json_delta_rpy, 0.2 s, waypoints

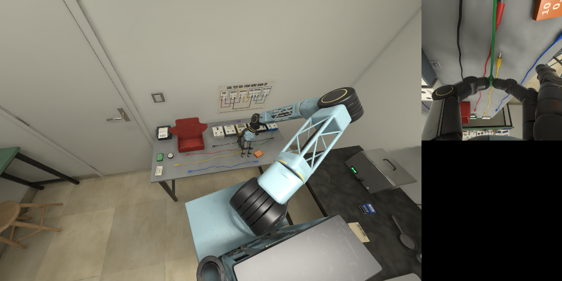R 545 -272 67, -5 38 -92, -100 2 6, 4, tips 0 -16 159, 30 99 175, 0 11 161, -30 95 176. Camera 10 178 1027, 56 -20 -80, -34 -94 0

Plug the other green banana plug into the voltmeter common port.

{"arm": {"position": {"x": 10.8, "y": -39.3, "z": 7.9}, "rotation": {"roll": -8.1, "pitch": -2.7, "yaw": -4.8}, "grip": 0.00, "thumb": {"thumb_x": 0.0, "thumb_y": 10.0, "thumb_z": -6.1}, "index": {"index_x": 0.0, "index_y": -2.0, "index_z": 0.5}, "middle": {"middle_x": 0.0, "middle_y": -15.5, "middle_z": -9.6}, "ring": {"ring_x": 0.0, "ring_y": -0.3, "ring_z": 0.3}}}
